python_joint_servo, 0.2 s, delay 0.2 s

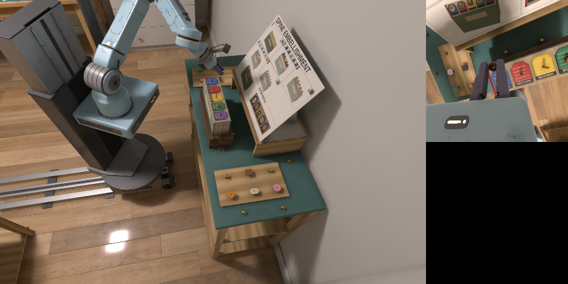R joints -80 54 -100 124 -65 -73 -56, 525 153 1018, 61 20 -76, 31 -95 0, 15. Torso joints 458. Base. Camera 708 -609 1670, -14 54 -83, 95 30 4
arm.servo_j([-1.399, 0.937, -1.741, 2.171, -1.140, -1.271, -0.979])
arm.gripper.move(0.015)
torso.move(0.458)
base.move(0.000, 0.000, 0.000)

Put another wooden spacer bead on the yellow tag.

arm.servo_j([-1.225, 0.871, -1.733, 2.236, -1.103, -1.358, -1.175])
arm.gripper.move(0.009)
